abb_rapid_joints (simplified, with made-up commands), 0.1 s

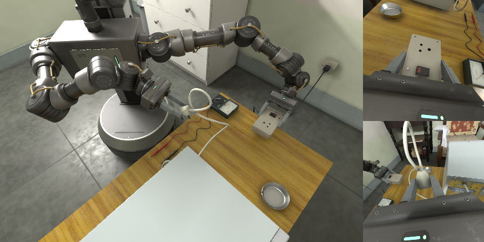R joints 91 -23 -67 87 -50 -44 -76, 424 366 317, 43 84 -33, 90 -42 9, 34. L joints 57 103 -90 61 -28 72 -140, 301 750 80, 62 -53 -57, -66 -75 -3, 84. Torso joints 286. Camera 821 406 801, -58 -6 -81, -3 100 -6
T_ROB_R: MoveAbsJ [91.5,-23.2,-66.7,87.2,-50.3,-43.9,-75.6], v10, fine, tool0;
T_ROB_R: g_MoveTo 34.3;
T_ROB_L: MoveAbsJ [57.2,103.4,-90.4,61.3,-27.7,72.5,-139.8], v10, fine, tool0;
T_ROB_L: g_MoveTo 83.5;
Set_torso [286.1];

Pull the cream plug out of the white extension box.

T_ROB_R: MoveAbsJ [91.9,-23.4,-69.0,86.6,-49.2,-43.9,-69.5], v100, fine, tool0;
T_ROB_R: g_MoveTo 0.7;
T_ROB_L: MoveAbsJ [70.2,102.7,-102.5,59.8,-27.1,71.4,-137.5], v600, fine, tool0;
T_ROB_L: g_MoveTo 73.6;
Set_torso [285.1];
